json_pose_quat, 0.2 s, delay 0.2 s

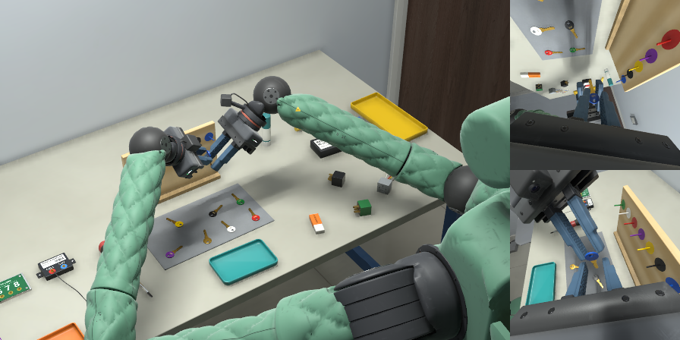R 842 279 953, -8 76 -65, 99 14 5, 28. L 836 304 979, 42 -67 -61, 89 18 42, 19. Camera -673 714 2188, 73 -26 -63, -35 -94 -2
{"right": {"position": [0.842, 0.279, 0.953], "rotation": [0.301, -0.588, -0.693, -0.290], "gripper": 0.028}, "left": {"position": [0.836, 0.304, 0.979], "rotation": [0.429, 0.633, 0.637, -0.096], "gripper": 0.019}}

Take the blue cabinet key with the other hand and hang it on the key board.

{"right": {"position": [0.842, 0.279, 0.954], "gripper": 0.000}, "left": {"gripper": 0.000}}
